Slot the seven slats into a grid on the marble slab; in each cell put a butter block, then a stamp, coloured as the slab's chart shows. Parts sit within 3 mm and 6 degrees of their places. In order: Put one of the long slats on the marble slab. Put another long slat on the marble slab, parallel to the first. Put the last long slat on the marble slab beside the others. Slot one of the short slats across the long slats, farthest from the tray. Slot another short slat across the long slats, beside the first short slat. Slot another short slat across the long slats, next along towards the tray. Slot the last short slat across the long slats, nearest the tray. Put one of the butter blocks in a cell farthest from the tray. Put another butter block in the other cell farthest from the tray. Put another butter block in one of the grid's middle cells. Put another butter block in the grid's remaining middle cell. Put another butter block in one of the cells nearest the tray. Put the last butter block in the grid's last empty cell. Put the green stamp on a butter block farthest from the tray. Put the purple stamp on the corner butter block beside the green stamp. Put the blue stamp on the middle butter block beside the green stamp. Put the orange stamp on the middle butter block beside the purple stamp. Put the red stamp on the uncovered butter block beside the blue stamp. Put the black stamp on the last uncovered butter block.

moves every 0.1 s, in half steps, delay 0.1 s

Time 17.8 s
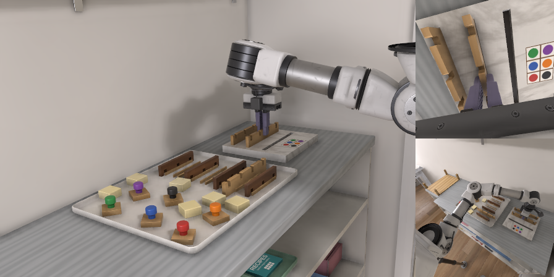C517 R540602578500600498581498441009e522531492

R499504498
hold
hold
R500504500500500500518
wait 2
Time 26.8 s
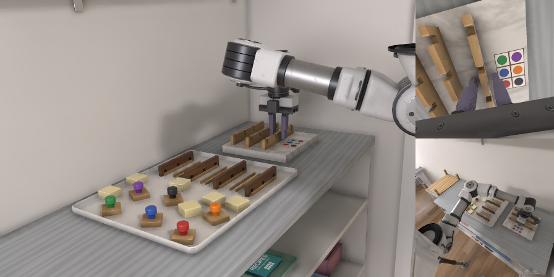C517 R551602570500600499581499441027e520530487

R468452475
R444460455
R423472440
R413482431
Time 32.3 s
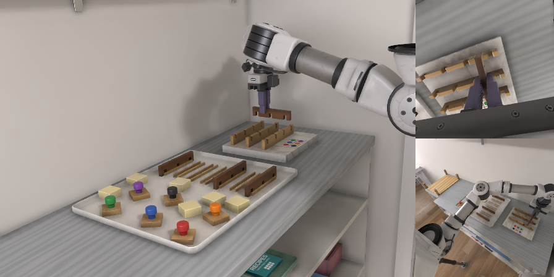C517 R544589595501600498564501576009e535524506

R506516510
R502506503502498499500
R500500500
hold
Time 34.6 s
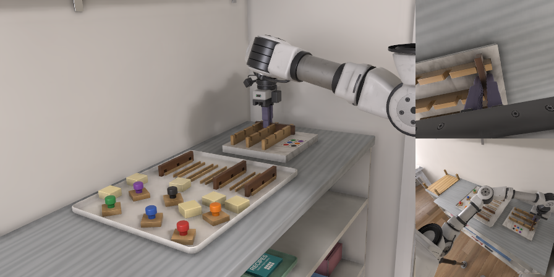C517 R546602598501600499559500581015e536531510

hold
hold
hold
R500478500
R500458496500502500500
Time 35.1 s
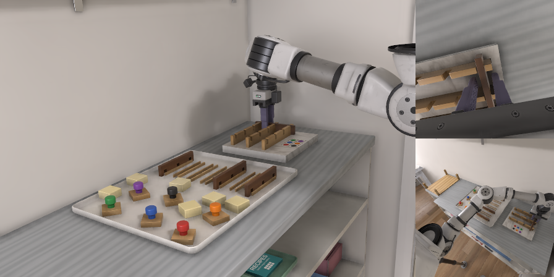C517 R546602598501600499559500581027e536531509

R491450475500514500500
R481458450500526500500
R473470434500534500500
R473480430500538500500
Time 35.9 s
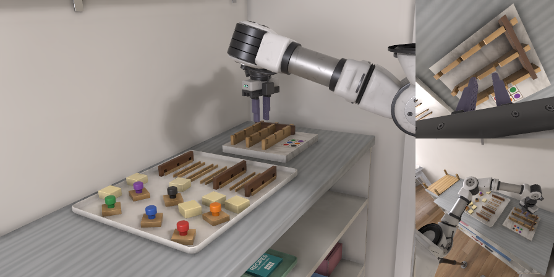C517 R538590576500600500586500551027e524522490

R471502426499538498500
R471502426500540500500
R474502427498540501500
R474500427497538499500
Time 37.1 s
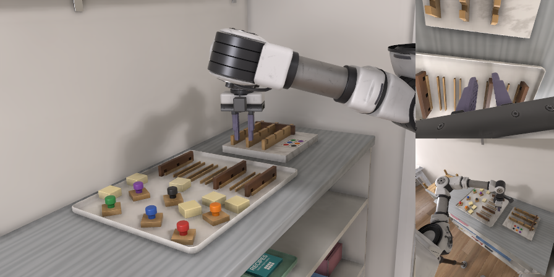C517 R521591530501600500595499468027e513522443

R473518430500538500500
R475522433499534498500
R481526450497526499500
R489526471498516501500
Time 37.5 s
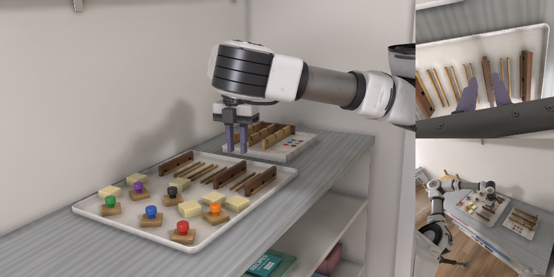C517 R516594516502600500584499445027e514526427

R495518489
hold
hold
hold
R500518500
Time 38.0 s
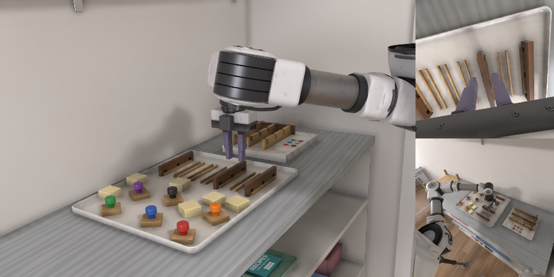C517 R515597514501600500581499441027e514528424

R500536500
R500540500
R498532501500500500473
R500520500
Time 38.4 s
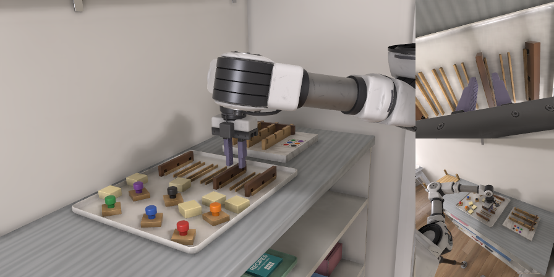C517 R515603514501600500581499441027e513531424

R500510500
hold
hold
hold
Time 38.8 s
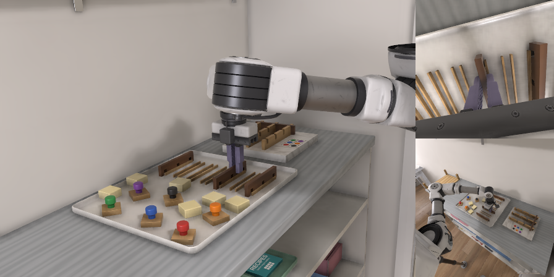C517 R515606514501600500581499441009e513532425

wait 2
R500478500
R502456503500498500500
R508448521500488500500
R515452540500476500500
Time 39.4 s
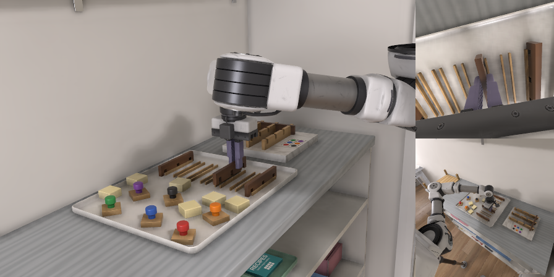C517 R515601514501600500581499442009e513530425

R517464555500468500500
R519474561500462500500
R521482565500462500500
R521486565500462500500
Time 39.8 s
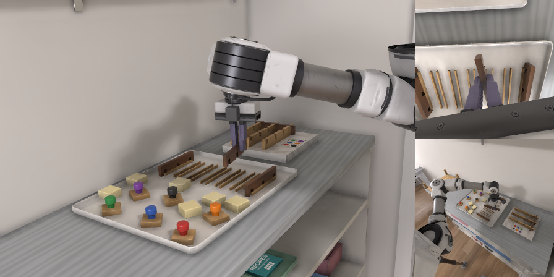C517 R518594524501600499592499461009e513525435

R521490565500462500500
R520490563501460502500
R521490565501462502500
R521490565502462499500
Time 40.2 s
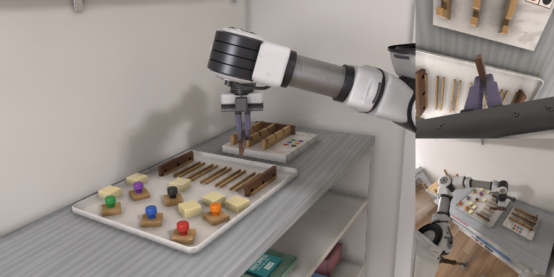C517 R522591538501600499599499488009e513522449

R520490563502462499500
R520490563501460502500
R520490563501462502500
R523490564500462500500
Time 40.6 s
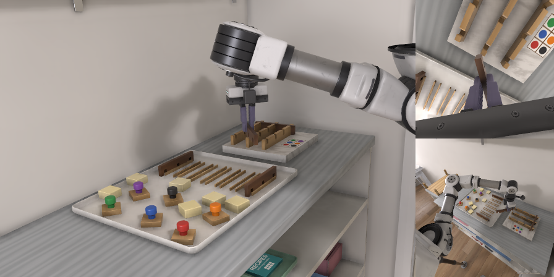C517 R527589551501600499599499516009e515520462

R520490563500462500500
R520490563500462500500
R520492563500462500500
R521494565500462500500
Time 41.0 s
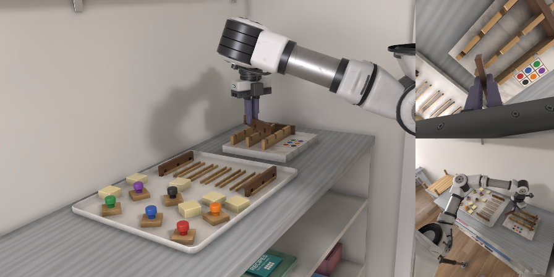C517 R531587564501600499590500543009e519519476

R521498565501460502500
R520504563503460501500
R522512562502462499500
R520518558500464500500
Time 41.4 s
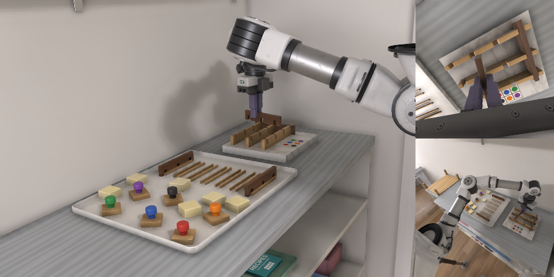C517 R535587578501600499574500567009e524520489

R514524545500474500500
R508526528501484502500
R503516512
R502506503500498500500
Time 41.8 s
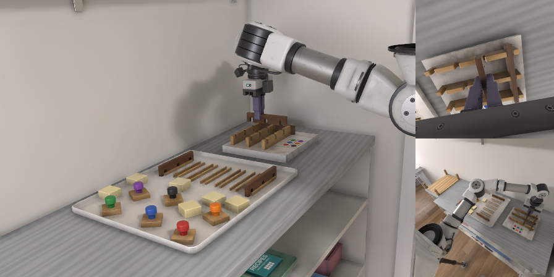C517 R538592587501600499559501580009e529523498

hold
hold
R499506498
R499514498
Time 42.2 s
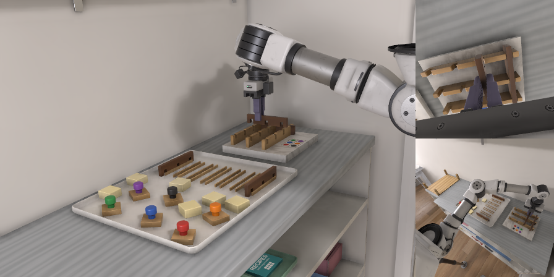C517 R538593588501600499559501581009e529524499

R499522498
R500526500
R500524500
R501520502
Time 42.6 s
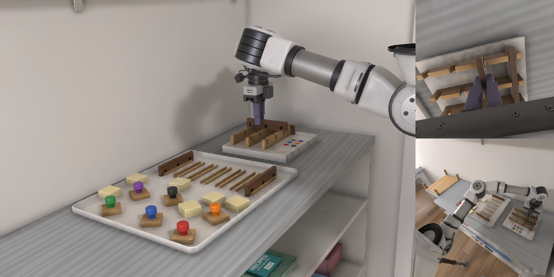C517 R538597587501600499559501581009e529525499

R498518501
R500518500
R500518500
R498512501
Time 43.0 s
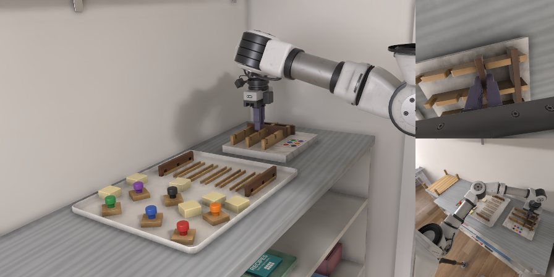C517 R538601587501600499559500581009e528527499

R498506501
hold
hold
R498502501500500500518
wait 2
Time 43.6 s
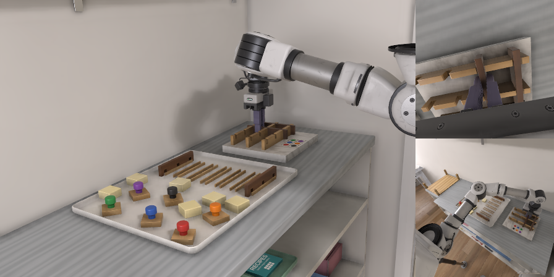C517 R538602587501600499559501581009e528528499

hold
hold
hold
hold
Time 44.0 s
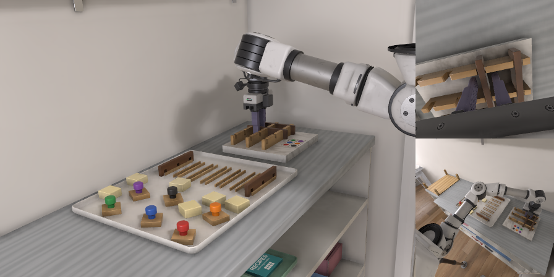C517 R538603588501600499559501581027e528528500

hold
R500478500
R498458497500498500500
R480450482500488500500
R463458467500474500500
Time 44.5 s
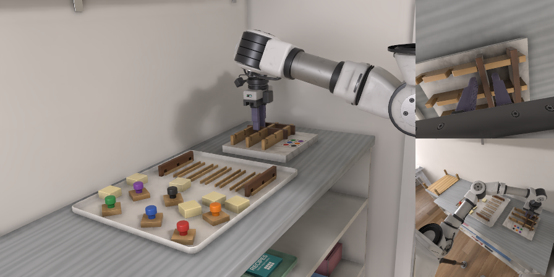C517 R538598588501600499558500581027e528526499

R449468456500466500500
R443480450500462500500
R441490450500462500500
R441496450499462498500
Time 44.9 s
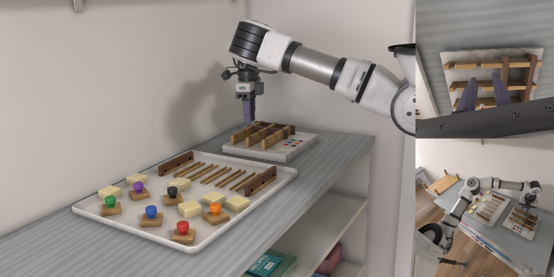C517 R528591579501600499539500592027e524521490

R441498450499460498500e478496453
R441500450500460500500e474510450
R441502450500462500500e476512449
R441502450500462500500e482502452
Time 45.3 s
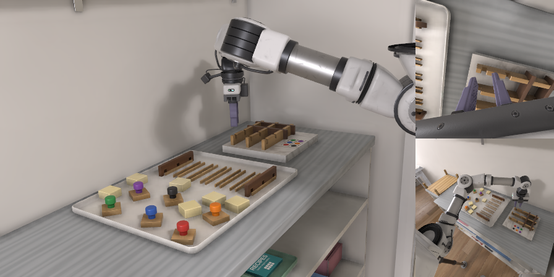C517 R516590569501600499511500599027e519520479

R441500450498462501500e487496456
R442500449498462501500
R441502450500460500500
R441502450500460500500
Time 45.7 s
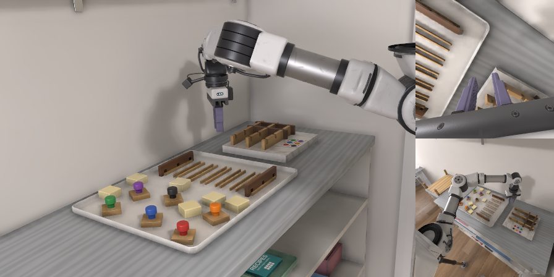C517 R504591558501600499483501599027e516520469

R441500450500462500500
R443500450500462500500
R441500450500462500500
R441502450500462500500
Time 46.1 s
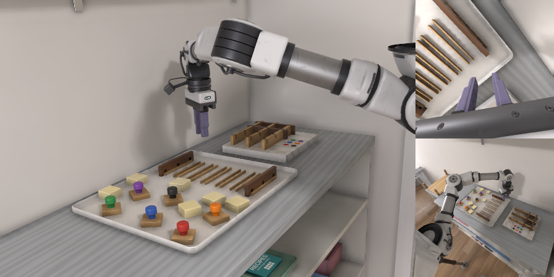C517 R491591547501600500456501590027e515519461

R441504450500462500500
R443510450498462501500
R442518451498462501500
R447524455500464500500
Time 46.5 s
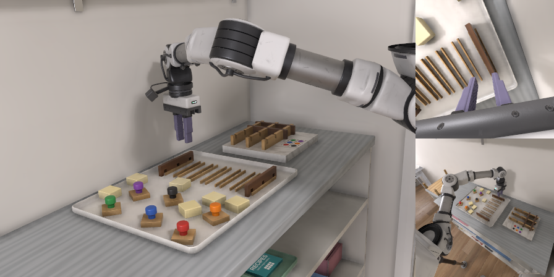C517 R479592537501600500433501574027e514519455

R460526466500474500500
R477526479500486500500
R490516492500494500500
hold
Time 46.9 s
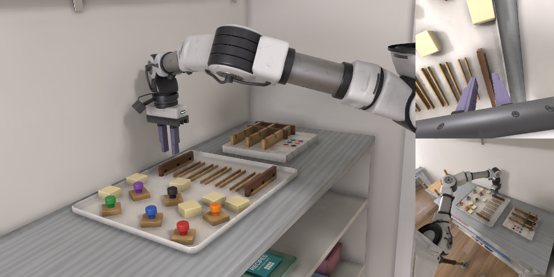C517 R471597530501600500420501560027e513522452

hold
hold
hold
R500518500
R500536500
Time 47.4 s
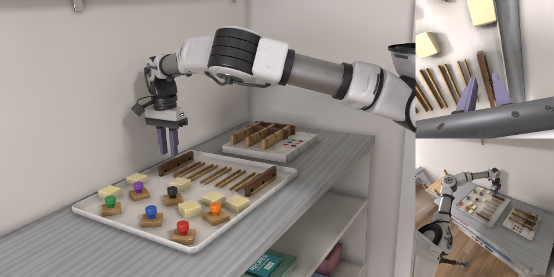C517 R470598529501600500419501559027e513522451

R500542500
R500532500501500502473
R500520500
R499510498
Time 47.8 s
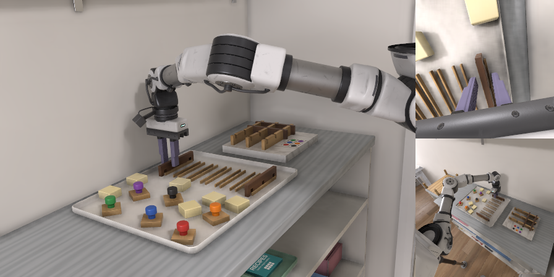C517 R470606529501600500419501559024e512526451

hold
R500504500
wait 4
R500480500
R504458502500502500500
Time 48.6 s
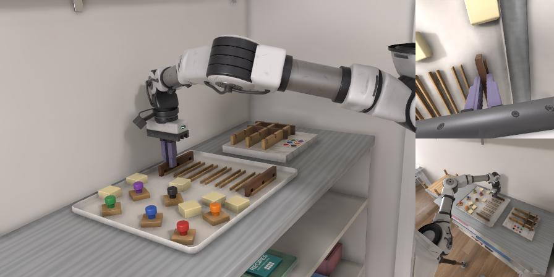C517 R470606529501600500419500559009e512526451

R517444513500512500500
R535450526500524500500
R545462535500534500500
R550474540500538500500
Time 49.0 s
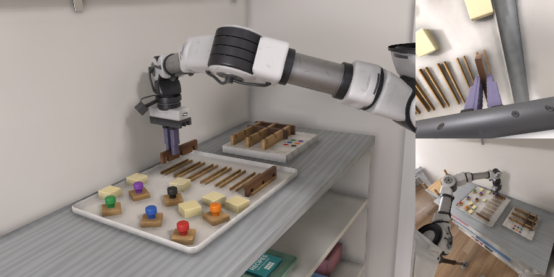C517 R474597532501600500425500566009e513521452

R551482541500538500500
R551486541500538500500
R553490540499538498500
R553492540499538498500
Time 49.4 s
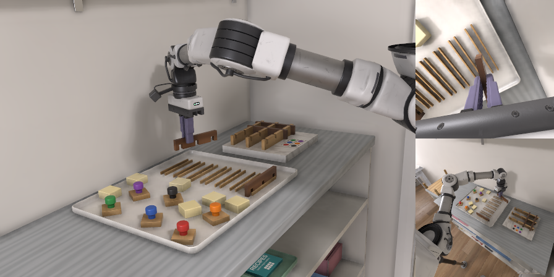C517 R484592540501600500445500584009e514519456

R552492543500538500500
R552490543500538500500
R551490541500538500500
R553490540502540499500
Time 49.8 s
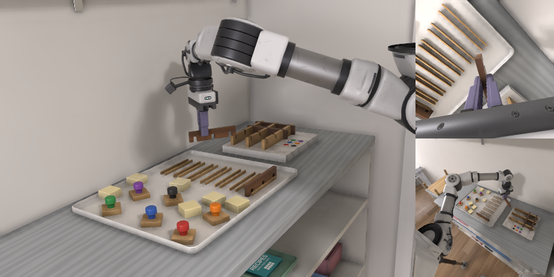C517 R495590549501600500471501596009e515519462

R553490540502538499500
R553490540500538500500
R551490541500538500500
R551490541500538500500
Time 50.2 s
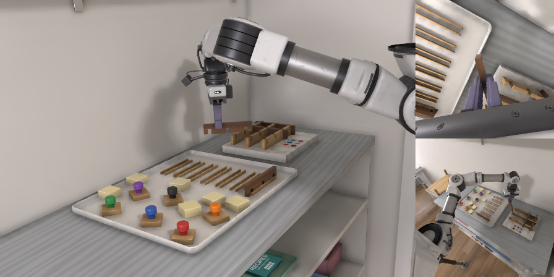C517 R506588557501600500499500600009e516519468

R550492540500538500500
R553496540500538500500
R551500541500538500500
R551504541500538500500
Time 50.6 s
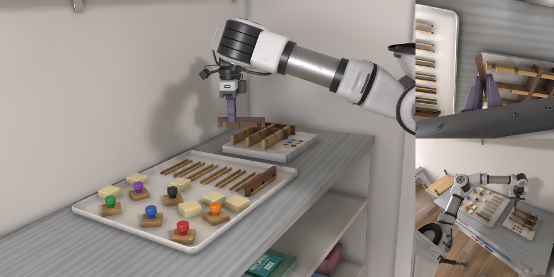C517 R517587566501600500527500596009e518520476

R550512540500538500500
R549518538500536500500
R537524529500528500500
R522524517500516500500
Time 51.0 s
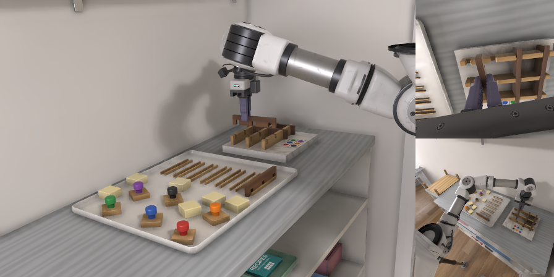C517 R528589574501600499552500586009e521522485

R509516506502508499500
R504506502
R500500500500500500500
R500500500
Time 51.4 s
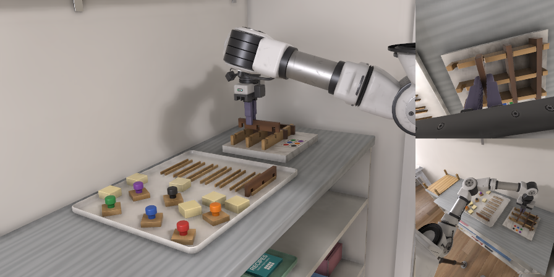C517 R531592576501600500559500581009e521524487

hold
R500506500
R500514500
R498522501
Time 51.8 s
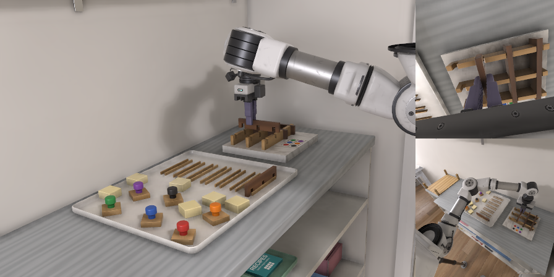C517 R531593576501600499559500581009e522525487

R498526501
R500524500
R500520500
R500518500
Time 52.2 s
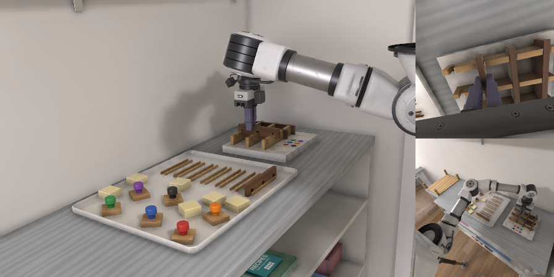C517 R531598577501600499559500581009e521527488

R500518500
R500516500
R500512500
hold
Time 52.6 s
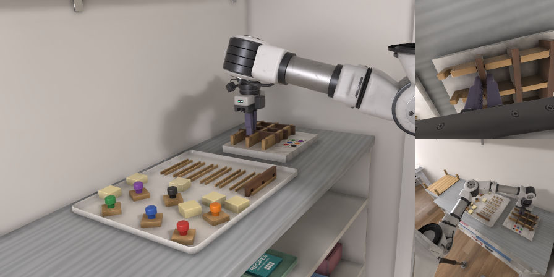C517 R531601577501600499559500581009e521529488

hold
R500504500500500500518
hold
hold
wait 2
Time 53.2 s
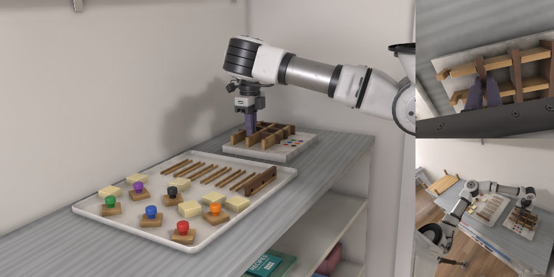C517 R531602577501600499559500581009e521529488

hold
hold
hold
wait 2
R499480498
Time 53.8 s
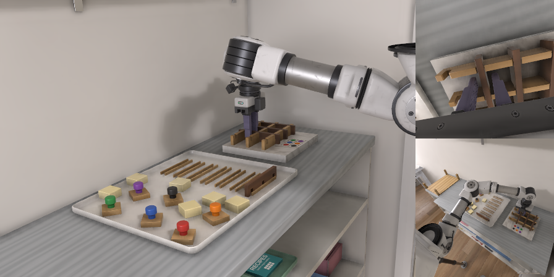C517 R531602577501600499559500581027e521529488

R500460493500496500500
R500454469500484500500
R498460447500472500500
R495472430500466500500
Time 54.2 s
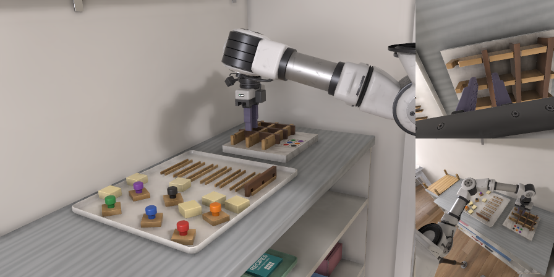C517 R531595572501600499552500585027e520525485

R495482428500464500500
R496490425499462498500e478496427
R494494426499460498500e478508429
R494500426497460499500e485498430
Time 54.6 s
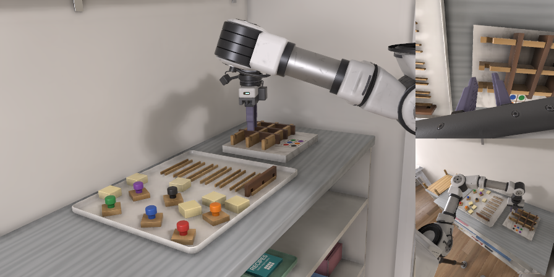C517 R530591557501600500528500596027e517520470

R494500426498462501500e487500430
R496500425500462500500e486514428
R494502426500462500500e492508425
R494502426499462498500
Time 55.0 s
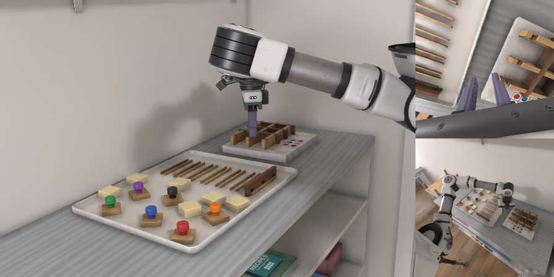C517 R529591542501600500499500600027e513521455

R494500426499462498500
R494498426500462500500e501508426
R494500426498462501500e500520425
R494502426499462498500e508510425
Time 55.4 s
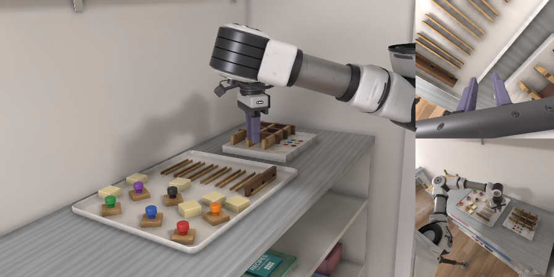C517 R528590526501600501472500596027e514520439

R494502426499462498500e518492426
R496500425500462500500e524488424
R496502425498462501500e526490428
R494504426498462501500
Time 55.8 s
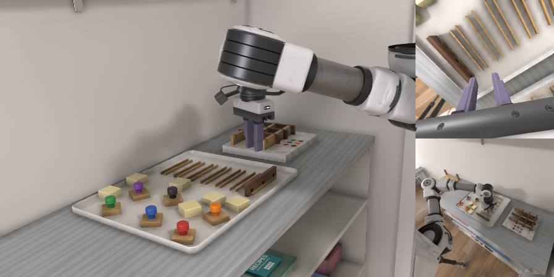C517 R527590510501600501446500584027e517521423

R494510426499462498500
R495516428499464498500
R496522432500466500500
R496526451500474500500
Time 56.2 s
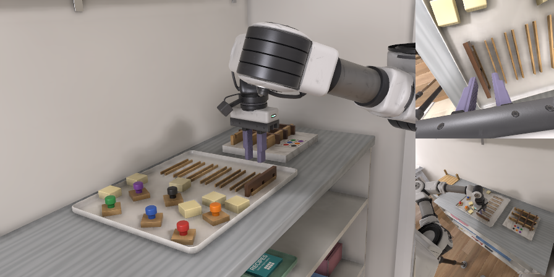C517 R526593495501600501425500567027e523519407

R497526472500484500500
R500518488
R500506496
R499500498
